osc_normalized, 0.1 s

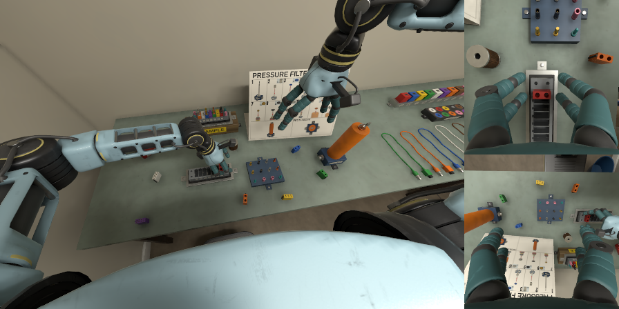R 372 -250 330, 0 0 -100, 0 100 0, 112, tips 19 -66 131, 19 66 131, -19 66 131, -19 -66 131. L 410 -38 79, -1 -36 -93, -100 2 0, 48, tips 19 32 131, 19 -32 131, -19 -32 131, -19 32 131. Base. Head -11 58. Camera 121 -13 617, 52 -10 -85, -19 -98 0

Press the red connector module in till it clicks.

[0.000, -0.003, -0.001, 0.000, 0.000, 0.000, -1.00, 0.000, 0.000, 0.000, 0.000, 0.000, 0.000, 0.000, 0.000, 0.000, 0.000, 0.000, 0.000, 0.002, -0.002, 0.001, 0.027, -0.001, 0.000, 0.49, 0.000, -0.038, 0.000, 0.000, 0.037, 0.000, 0.000, 0.037, 0.000, 0.000, -0.038, 0.000, 0.000, 0.000, 0.000, 0.000, 0.000]
